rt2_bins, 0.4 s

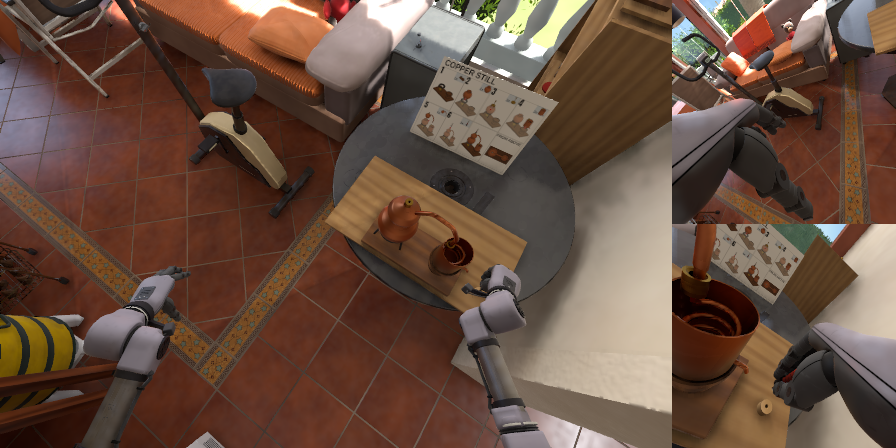R 346 -453 918, 8 -7 -99, 74 -66 10, 7, tips 14 36 123, 21 55 125, 5 61 125, -11 52 122, -29 53 110. L 340 411 985, 0 0 -100, -100 0 0, 96, tips 15 12 123, 26 -105 124, 5 -106 125, -16 -106 122, -40 -102 103. Base. Camera 216 -3 1777, 36 -2 -93, -5 -100 0

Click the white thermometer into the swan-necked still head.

0 141 167 191 128 129 174 255 129 130 127 128 127 128 128 127 128 128 127 128 128 127 128 128 128 128 128 128 128 0 128 128 128 128 128 128 128 128 128 128 128 128 128 128 128 128 128 128
